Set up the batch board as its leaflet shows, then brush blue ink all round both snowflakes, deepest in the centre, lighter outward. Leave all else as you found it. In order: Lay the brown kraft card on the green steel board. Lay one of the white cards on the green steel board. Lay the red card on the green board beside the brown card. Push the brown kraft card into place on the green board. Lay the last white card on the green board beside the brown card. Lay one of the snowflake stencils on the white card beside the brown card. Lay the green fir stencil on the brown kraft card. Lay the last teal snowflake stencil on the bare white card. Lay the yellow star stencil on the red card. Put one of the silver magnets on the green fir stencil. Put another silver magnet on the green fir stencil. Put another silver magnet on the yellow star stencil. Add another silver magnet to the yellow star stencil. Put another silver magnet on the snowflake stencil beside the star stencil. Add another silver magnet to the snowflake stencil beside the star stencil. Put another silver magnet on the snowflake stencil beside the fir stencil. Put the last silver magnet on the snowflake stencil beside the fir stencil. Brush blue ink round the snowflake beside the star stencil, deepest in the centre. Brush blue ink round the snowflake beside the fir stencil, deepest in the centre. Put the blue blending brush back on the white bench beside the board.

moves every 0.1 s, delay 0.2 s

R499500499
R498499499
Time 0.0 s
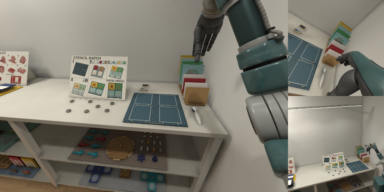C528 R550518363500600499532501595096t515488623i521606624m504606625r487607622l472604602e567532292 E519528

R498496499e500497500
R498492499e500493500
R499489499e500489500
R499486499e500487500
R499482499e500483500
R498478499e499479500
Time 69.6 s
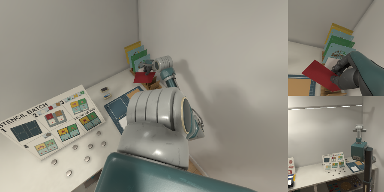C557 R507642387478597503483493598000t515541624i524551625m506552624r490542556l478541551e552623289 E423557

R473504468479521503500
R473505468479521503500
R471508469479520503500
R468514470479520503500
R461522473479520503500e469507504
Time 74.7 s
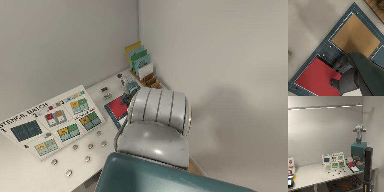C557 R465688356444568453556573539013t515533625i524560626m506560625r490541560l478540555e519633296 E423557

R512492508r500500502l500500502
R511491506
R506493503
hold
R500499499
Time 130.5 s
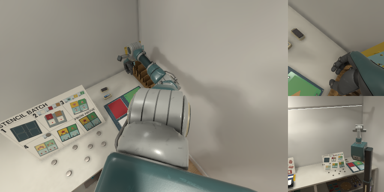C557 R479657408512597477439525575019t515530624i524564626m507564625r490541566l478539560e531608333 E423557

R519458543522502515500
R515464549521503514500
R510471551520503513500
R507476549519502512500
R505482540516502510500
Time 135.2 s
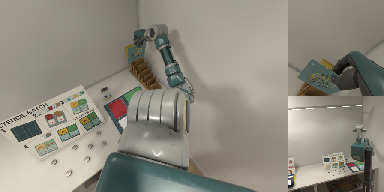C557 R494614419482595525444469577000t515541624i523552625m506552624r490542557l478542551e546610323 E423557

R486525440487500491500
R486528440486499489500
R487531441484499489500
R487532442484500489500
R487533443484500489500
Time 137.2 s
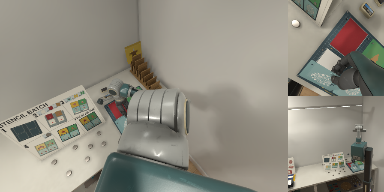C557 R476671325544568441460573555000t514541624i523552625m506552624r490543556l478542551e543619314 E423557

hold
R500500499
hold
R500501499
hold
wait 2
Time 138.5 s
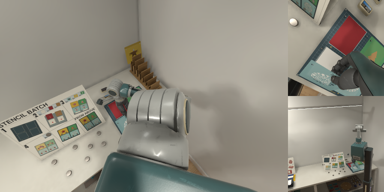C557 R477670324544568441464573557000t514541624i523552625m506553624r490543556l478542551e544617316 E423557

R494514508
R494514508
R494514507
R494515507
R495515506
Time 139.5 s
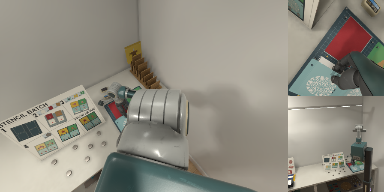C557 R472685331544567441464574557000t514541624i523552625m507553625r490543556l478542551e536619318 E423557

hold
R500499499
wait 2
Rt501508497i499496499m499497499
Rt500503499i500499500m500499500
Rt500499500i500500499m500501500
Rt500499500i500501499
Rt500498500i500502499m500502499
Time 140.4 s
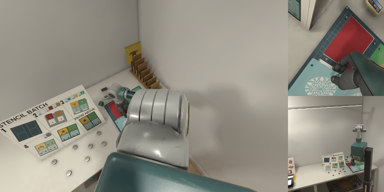C557 R471688332544567441464574557000t514540624i524554626m506554626r490543556l478542551e535620317 E423557

Rt500497500i500502500m500502499
Rt500494500i500505501m500506500r500499501l500499501
Rt501495500r500497503l500500503
Ri500504500m500503500r500498506l501498505
Rl500499503
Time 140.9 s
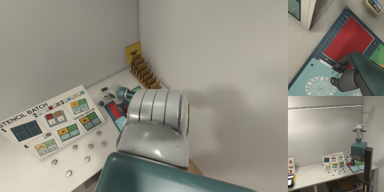C557 R471688332544568441464574557008t514535624i524558625m506559625r490542557l478541552e535620317 E423557

Rr500500503
Rr500500502l501499503
Rr500500502
Rr500500502l501499503
Rr500500502l500500502
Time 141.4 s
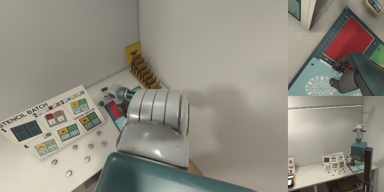C557 R472688332544568441464574557013t515533624i524561625m506561625r490540563l479539557e535620317 E423557

Rr500500502
R489492514
R470480540
R464475548
R478485529
R495496506
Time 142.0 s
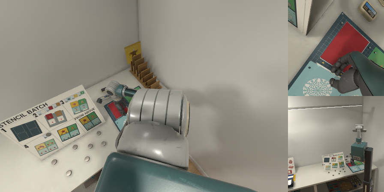C557 R466684339544568441464574557013t515533624i524561625m506561625r490540566l479539560e529619322 E423557

hold
hold
hold
hold
R501487503501500501500t500496500i500503500m500504500
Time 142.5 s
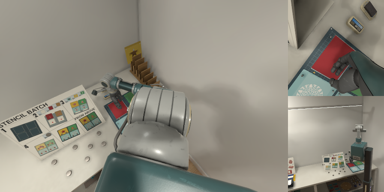C557 R461681346544568441464574557013t515533624i524561625m506561625r490540566l479539560e523617326 E423557

R503474509503500502500
R507467525508500505500i500503500
R511469540511500508500
R513470552514499511500
R513471555515499512500
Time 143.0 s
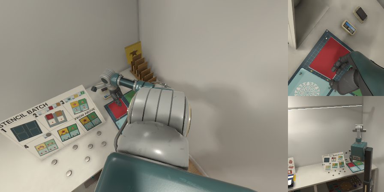C557 R462673351542572445462570561019t515530624i524563625m506564625r490540566l479539560e527615328 E423557

R514471555515499512500
R514472554515499511500
R514472554515499511500
R513473554516499511500
R513472555516499512500
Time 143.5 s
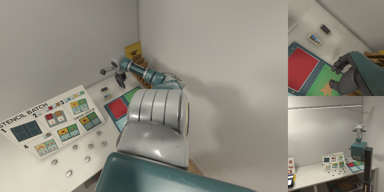C557 R468660379527590465450544575020t515529624i524564625m506565625r490540566l479539560e537606332 E423557

R514473555516499512500
R514473555515499512500
R514473554515499511500
R514473555516500512500
R514474555516500512500
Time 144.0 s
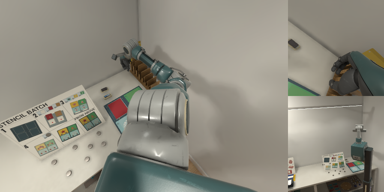C557 R474647408508599491443512581020t515529624i524564625m506565625r490540566l479539560e541603333 E423557

R513474554516500512500
R513474554516499511500
R513475551515499511500
R512478547514500510500
R509483536511500508500
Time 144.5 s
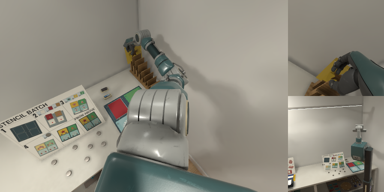C557 R480634438488598517443479579020t515529624i524564625m506565625r490540566l479539560e537599338 E423557

R507487525508500506500
R504492512
hold
hold
hold
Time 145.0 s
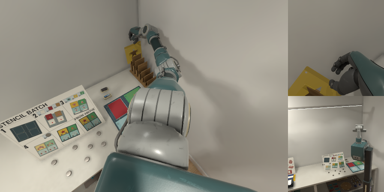C557 R484626456476591532446459574020t515529624i524564625m506565625r490540566l479539560e530594343 E423557

hold
hold
R499498497
hold
hold
hold
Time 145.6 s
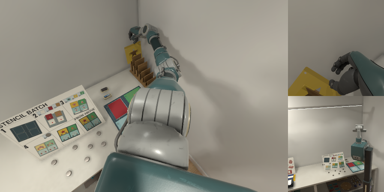C557 R484626456476591533446459574020t515529624i524564625m506565625r490540566l479539560e530594343 E423557

R500507498
R499514499
R499518499
R499516498
R500514497
R501512496
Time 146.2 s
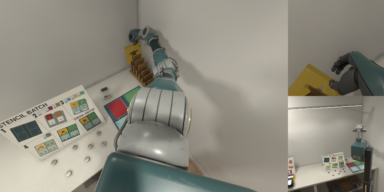C557 R484630456476591532446459574020t515529624i524564625m506565625r490540566l479539560e528595343 E423557

R501507496
hold
hold
hold
hold
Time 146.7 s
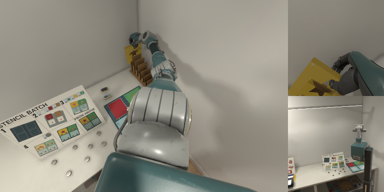C557 R484636456476591532446459574020t515529624i524564625m506565625r490540566l479539560e527596343 E423557

hold
R501497497
hold
hold
R501499498
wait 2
Rt500506500i500496500m500496500
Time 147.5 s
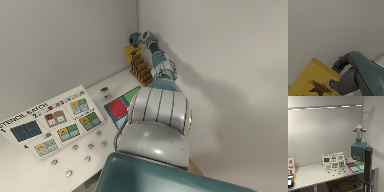C557 R484636456476591532446459574020t515529624i524564625m506565625r490540566l479539560e527596343 E423557

hold
Ri500495500m500496500
Rt500505500i500495500m500496500
Rt500504500i500495500m500496500
Rt500504500i500495500m500496500
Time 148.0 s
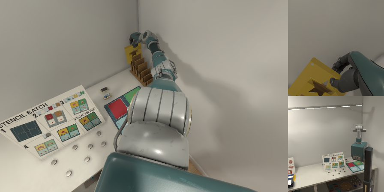C557 R484636456476591533446459574010t515535624i524560625m506560625r490540566l479539560e527596343 E423557

Rt500504500i500495500m500495500
Rt500504500i500495500m500495500
R501493496t500500499i500499500m500495500
R503485493t500504499i499498499m500500499
R506477488t501509497i499496498m500499499r500500499l500500499
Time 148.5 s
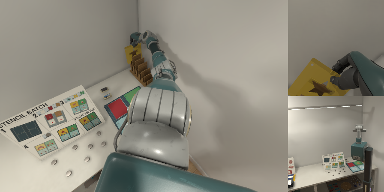C557 R484636456476591532446459574000t515539625i524554626m507554625r490540566l479539560e527596343 E423557

R511474482t501514496i498495498m499498498r500500497l501500497
R513472479i499494498m499496498
R513470480m499495497r500500497
R510465484i499494498r500500497l501500497
R507458488e514489501
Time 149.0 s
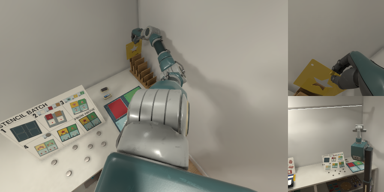C557 R488624449476591533446459574000t515542624i524553625m506554625r490540563l479539557e536598339 E423557

R500463484497500498500r500500497e512486504
R491478472491500493500r500500497l500500498
R483497459484500488500
R477510450479500485500
R474518447477500483500m500496498r500501498l500501499
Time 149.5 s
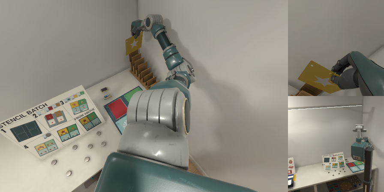C557 R489609439481595526445468577000t515542624i524552625m506554624r490540559l479539554e544595337 E423557

R473520445477499482500
R474523445477499483500e493480514
R474525444478500485500r499501499l500501499e491482514
R475528444481500486500e490486512
R476530445484500488500
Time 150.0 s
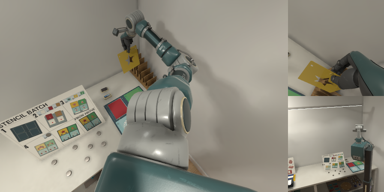C557 R479618415506599492441510580000t515542624i524552625m506554624r491540557l479540552e545588341 E423557

R477532446487500491500r500502499l500501499
R478534447489500493500
R479536447492500495500
R479537448494500496500
R480538448494500497500
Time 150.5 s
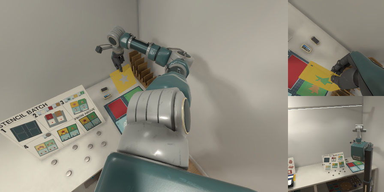C557 R466634384526590465447543573000t515542624i524552625m506554624r490543556l478542551e541585345 E423557

R480538449494500497500
R482540454493500496500
R484542462492500494500
R489541475491501494500
R494536487491501494500
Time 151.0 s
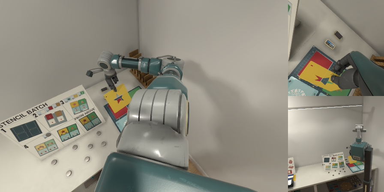C557 R456654360533584456451555568000t515542624i524552625m506554624r490543556l478542551e534591344 E423557

R499524495493500495500
R501511498
hold
hold
hold
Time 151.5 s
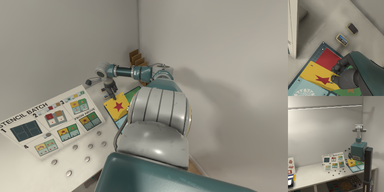C557 R454667355539575447456566561000t515542624i524552625m506554624r490543556l478542551e525599342 E423557

hold
hold
R500499500
R501500500
R501500500
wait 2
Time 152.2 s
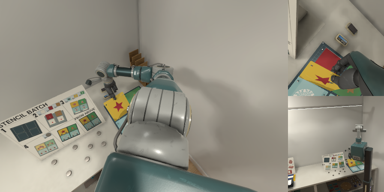C557 R454667355539575447456566561000t515542624i524552625m506554624r490543556l478542551e525599342 E423557

hold
R501501498501502499500
R502503498501504498500
R502506498501505497500
R501507499501504498500
R499510502501503499500t502511496i498494497m500497499
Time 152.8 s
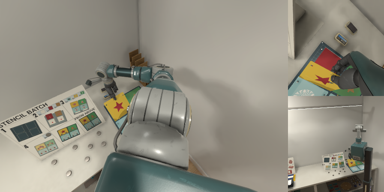C557 R454668355539575447458566563000t515542624i524552625m506554624r490543556l478542551e525600342 E423557

R496511506
R494512508
R493512509
R495513508
R495513507
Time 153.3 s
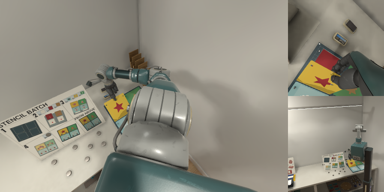C557 R453673357538575446463566565000t515542624i524552625m506554625r490543556l478542551e521602340 E423557

R495514506
R495514506
R496514506
R497515505
R497515504
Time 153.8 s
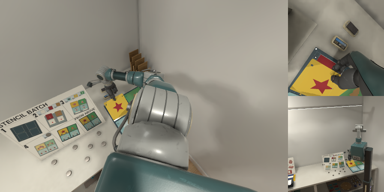C557 R450680361538575446463566565000t515542624i524553625m506554625r490543556l478542551e514605339 E423557

R498514504
R498509502
hold
hold
hold
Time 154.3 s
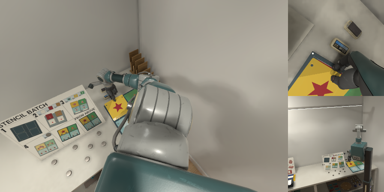C557 R448687364538574445463567565000t515542624i524554625m507555625r490543556l478542551e508608337 E423557

R501500497501495500500
R501500496501491500500t502510496m499495497
hold
R501499498
R502499499500502501500
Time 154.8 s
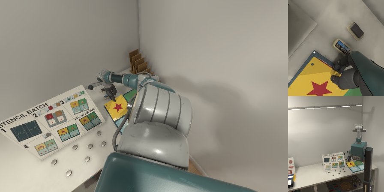C557 R448687363543575449458567562000t515541624i524554625m506555625r490543556l478542551e508608337 E423557

R502499499500505501500
hold
R500500499501502500500
hold
hold
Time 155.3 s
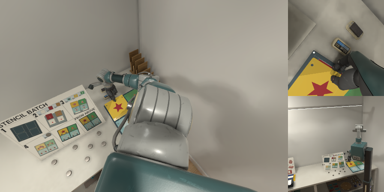C557 R448687363540575447461567563000t515541624i524554625m506555625r490543556l478542551e509608337 E423557

R501499498
hold
R501499499
Rt501505499i499496499m500497499
Rt500499500i500499500m500499500
Ri500501500m500501500
Rt500499500i500501500m500502500
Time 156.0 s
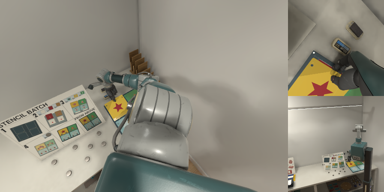C557 R448687363540575447461566564000t515540624i524555626m506555625r490543556l478542551e509608337 E423557

Rt500498500i500502500m500503500
Rt500497500i500502500m500503500
Rt500494500i500505499m500504500r500499504l500499503
Ri500504499m500502500
Rr500498507l501498506
Rl500499503
Rr500500504l500500503
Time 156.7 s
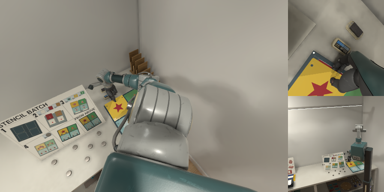C557 R448687363540575447461566564011t514534624i524560625m506560625r490542559l478541553e509608337 E423557

Rr500500502l500500502
Rr500500502
hold
Rr500500502l501500501
Rt501502501i500499501m500497500l501499502
Rt501504501i500496501m500495500
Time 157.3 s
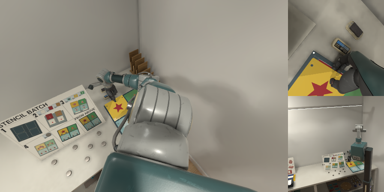C557 R448687363540575447461566564012t514533624i524561625m506560625r490541565l478540558e509608337 E423557

Rt500505500m500495500
Rt500506500i499493500m500494500
Rt500506500i499493500m500494500
R500499500t500502499i500496499m500499499
R499499501t501506497i499497498m500498498r500500499l500500499
Rt501511495i499496497m500497497r500500497l500500497
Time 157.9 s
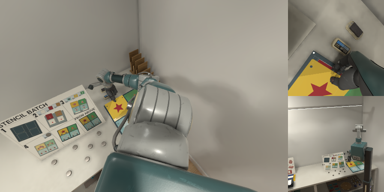C557 R448687363540575447461566564002t515538625i524555627m506554626r490541566l479539560e509608337 E423557

Rt502513495m500495497l501500497
Rr500500497
Rt501510497i499496499r500500497l501501497
Rm499494497r500500497
Rr500500497l500500498
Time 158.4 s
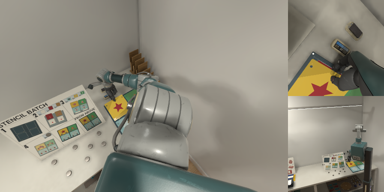C557 R448687364540575447461566564000t515540624i524554625m507554625r490541563l479539557e508608337 E423557

Rr500500497l500500498
Rt501505498i499498499m500497498r500500499l500500499
Rt501500500i501500500m501500500r500500501l500500501
Rt500499500i500501500m500501500
Rt500499500i500502500m500502500
